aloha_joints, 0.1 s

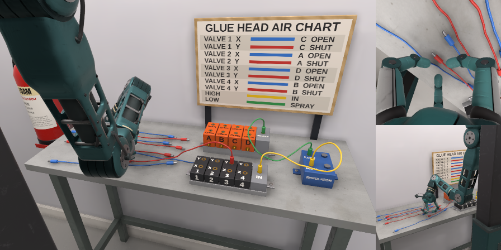R joints -15 8 101 43 -108 91, 390 158 36, 5 3 -100, 44 -90 -1, 36, tips 0 -26 137, 23 13 137, -23 13 136. Torso joints 766. Base. Camera -189 -326 534, 80 35 -48, 37 -93 -5
[-0.256, 0.135, 1.754, 0.747, -1.893, 1.596, 0.24, 0.000, -0.026, 0.137, 0.023, 0.013, 0.137, -0.023, 0.013, 0.136, 0.766, 0.000, 0.000, 0.000]

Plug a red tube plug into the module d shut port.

[-0.277, 0.140, 1.728, 0.714, -1.884, 1.579, 0.24, 0.000, -0.026, 0.137, 0.023, 0.013, 0.137, -0.023, 0.013, 0.136, 0.766, 0.000, 0.000, 0.000]
